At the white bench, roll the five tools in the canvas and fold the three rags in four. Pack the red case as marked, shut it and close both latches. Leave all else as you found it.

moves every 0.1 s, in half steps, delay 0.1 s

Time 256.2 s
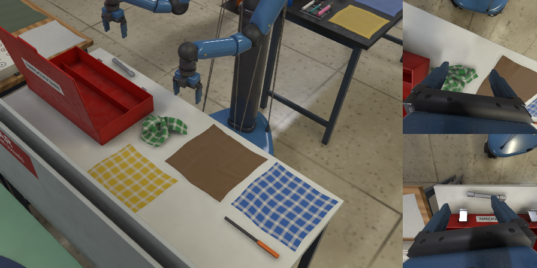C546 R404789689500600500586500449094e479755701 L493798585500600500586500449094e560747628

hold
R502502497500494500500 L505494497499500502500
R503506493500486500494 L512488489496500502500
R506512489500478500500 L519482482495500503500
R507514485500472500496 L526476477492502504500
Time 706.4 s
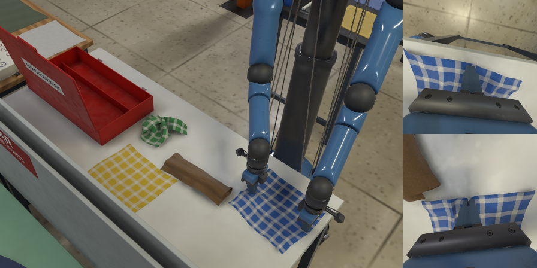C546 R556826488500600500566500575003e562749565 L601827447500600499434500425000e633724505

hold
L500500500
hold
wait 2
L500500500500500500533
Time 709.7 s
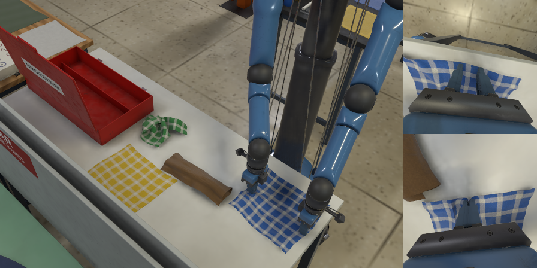C546 R556826488500600500566500575003e562749565 L601827447501600501434501425033e634725506

Le502508501
Le500506500
Le500506500
Le500504500
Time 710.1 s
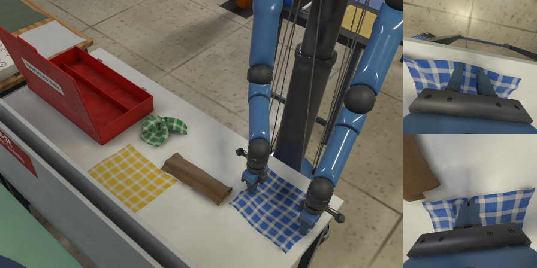C546 R556826488500600500566500575003e562750565 L601827447501600501434501425033e634726506

Le500504500
Le500504500
hold
hold
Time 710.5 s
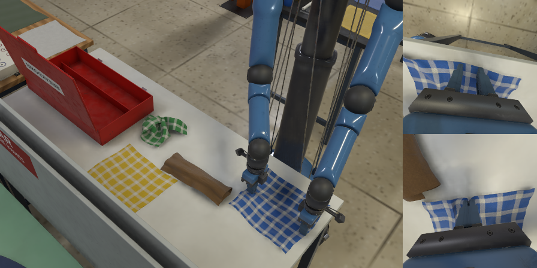C546 R556826488500600500566500575003e562750565 L601827447501600501434501425033e634727507

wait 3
L500500500
L499500502500502500500
hold
L500500500500500500500
hold
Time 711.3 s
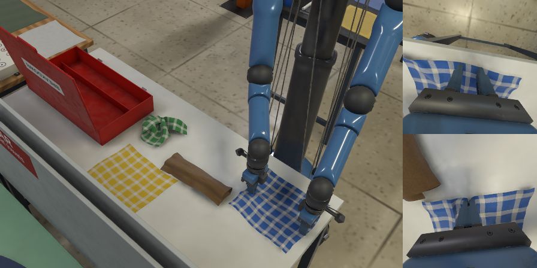C546 R556826488500600500566500575003e562750565 L601826447501600501433501426033e635728508

hold
L500504500
hold
L500506500
L500506500500500500493
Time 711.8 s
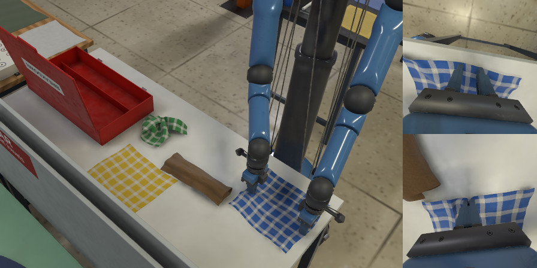C546 R556826488500600500566500575003e562750565 L601827447500600501433501426033e635728507

hold
hold
L502506501500500500504
hold
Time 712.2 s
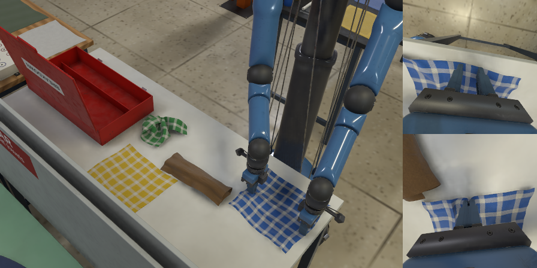C546 R556826488500600500566500575003e562750565 L601827447500600500433500426033e634727507

hold
L503506502503500500496
hold
hold
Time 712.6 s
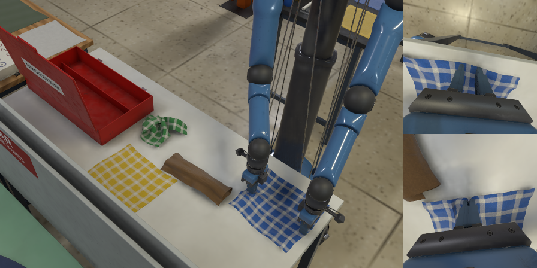C546 R556826488500600500566500575003e562750565 L601827447500600501433501426027e634727506

hold
hold
hold
L502508504500500500494
hold
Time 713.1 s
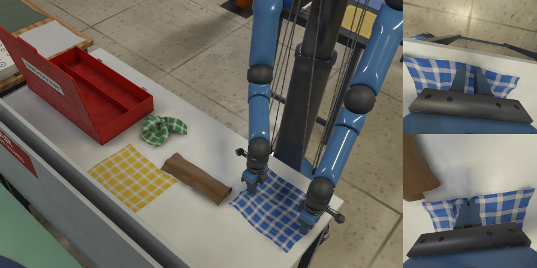C546 R556826488500600500566500575003e562750565 L601827447500600501433501426023e634727506

L502506504501500498494
hold
L502506501501500498496
hold
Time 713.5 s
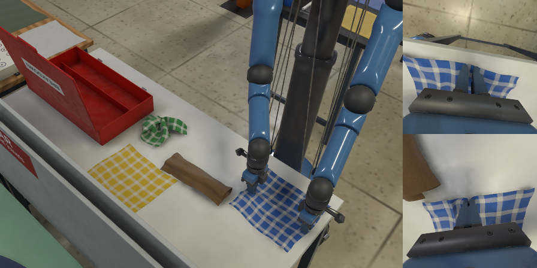C546 R556826488500600500566500575003e562750565 L601827447500600500433501426013e634727506

L502508504500500500497
hold
L503506505
L503506505503500500495
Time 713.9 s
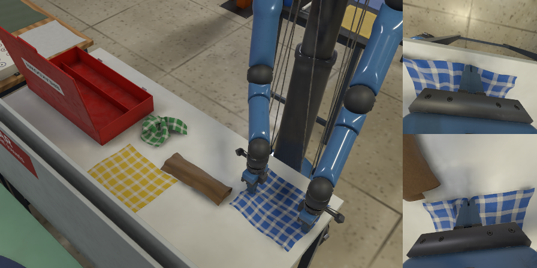C546 R556826488500600500566500575003e562750565 L601827447500600500433500426002e634727507

L503508502
hold
hold
L503506502
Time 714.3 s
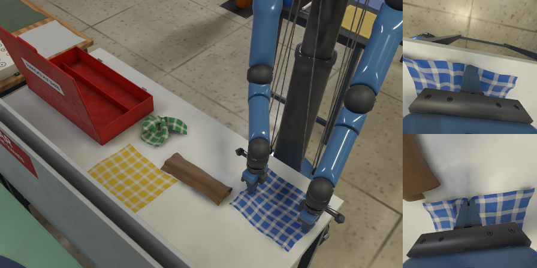C546 R556826488500600500566500575003e562750565 L601827447500600501433501426000e634726506

hold
hold
L505502507500500500500
L508496512
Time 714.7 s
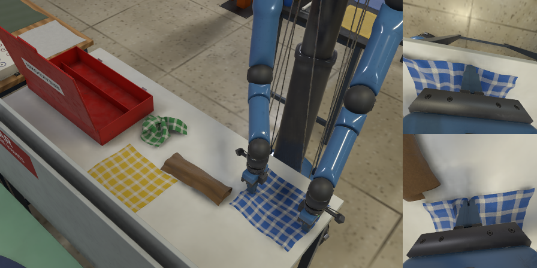C546 R556826488500600500566500575003e562750565 L601827447500600501433501426000e634727506

L507494511500498500500
hold
hold
hold
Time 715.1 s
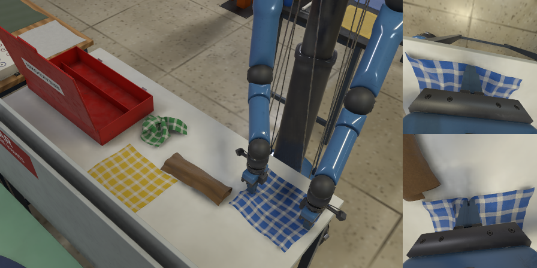C546 R556826488500600500566500575003e562750565 L602826449500600501434501425000e637733512

hold
hold
L500502497
hold
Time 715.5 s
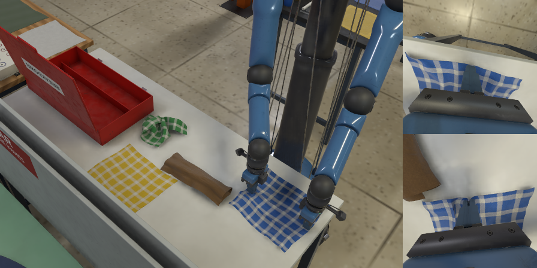C546 R556826488500600500566500575003e562750565 L602826449500600501434501425000e637733512

L498500499
hold
hold
L500498500499500502527
L500496500499502502540
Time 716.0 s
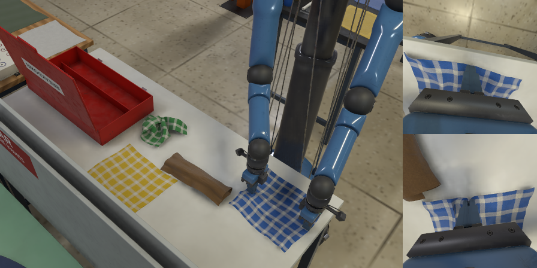C546 R556826488500600500566500575003e562750565 L602826449500600500434500425000e637732511

L500496503500502500540
L499496502498500499540
L500498500498500499534
L500500500
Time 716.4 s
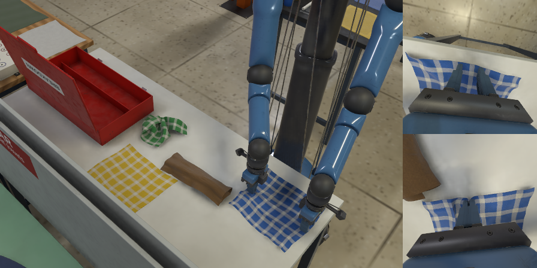C546 R556826488500600500566500575003e562750565 L602825449500600499433499426042e638734513

hold
hold
Le502506501
R499502502e499514504 L500498500e503518505
Re501524506 L500498500e507532511
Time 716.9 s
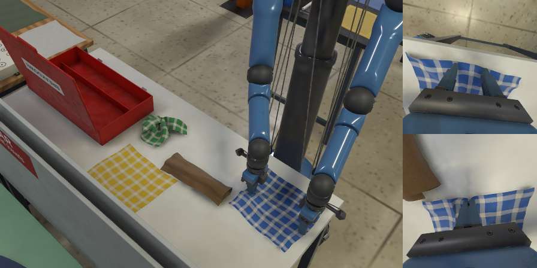C546 R556826488500600500566500575003e562750565 L602825449500600499433500426054e638734513

Re501530506 Le508540512
Re501534506 Le507542511
Re501534506 Le505540509
R500504500e500530503 L500502500e505534507
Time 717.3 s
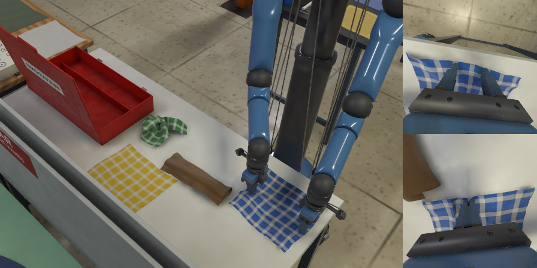C546 R556826488500600500566500575003e562756566 L602825449500600499433500426054e639743516

Re500520503 Le503522502
hold
hold
L493506497502500501500
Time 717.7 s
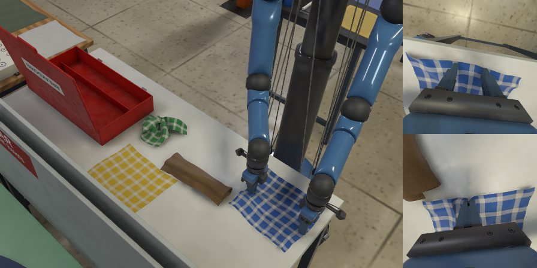C546 R556826488500600500566500575003e562761567 L602825449500600499433500426054e640748517

L488510493502498501500
L491506495
L496502499
hold
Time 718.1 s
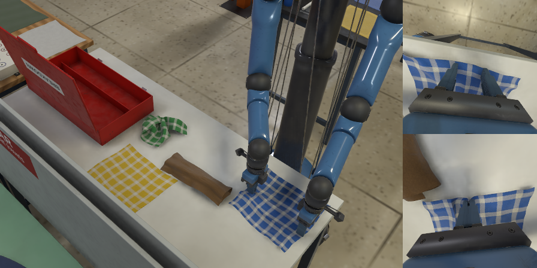C546 R556826487500600500566500575003e562761567 L601826448500600500434500425054e638746515

hold
hold
L500504500
hold
L500504500
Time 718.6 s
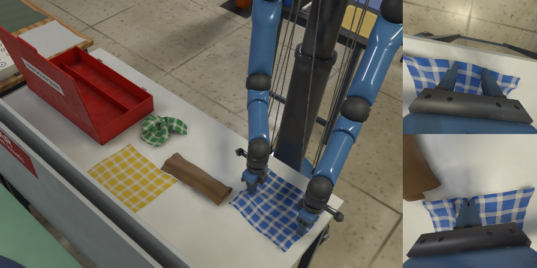C546 R556826488500600500566500575003e562761567 L600827448500600500434500425054e638746515

L500506500500500500492
hold
hold
hold
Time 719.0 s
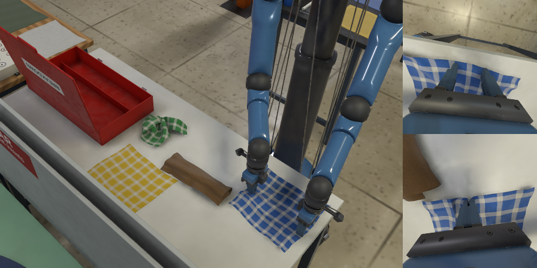C546 R556826488500600500566500575003e562761567 L600827448500600500434500425055e638745514

L500508500
hold
L502506501500500500495
hold
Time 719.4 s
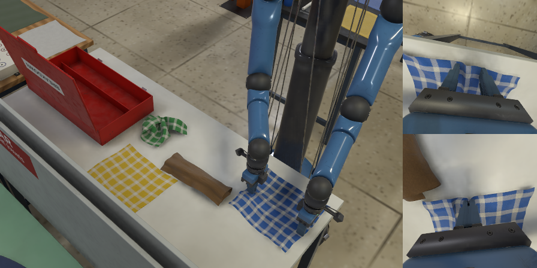C546 R556826488500600500566500575003e562761567 L600827448500600500434500425042e638745514

L502508501
hold
L502508501500500500494
hold
hold
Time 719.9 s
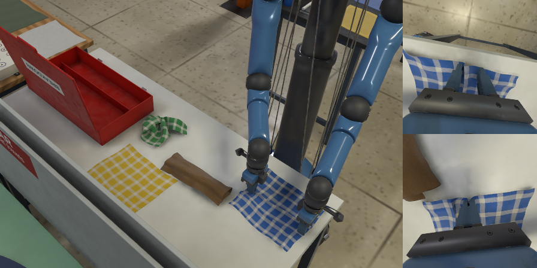C546 R556826488500600500566500575003e562761567 L600827448500600500434500425036e638745514

L502506501
L502506501502500501495
L502508501
L502508501500500500494
hold
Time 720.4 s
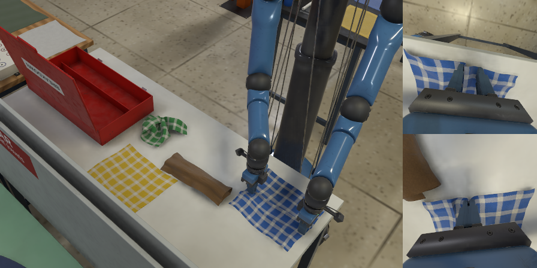C546 R556826488500600500566500575003e562761567 L600827448499600500434500425031e638745514

hold
hold
L500506503501500498495
hold
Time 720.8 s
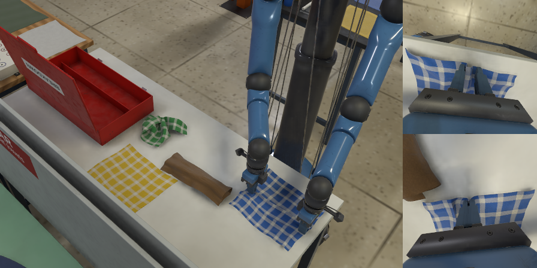C546 R556826488500600500566500575003e562761567 L600827448500600500434500425021e638745514

L500508500502500501494
hold
L502508501500500500495
hold
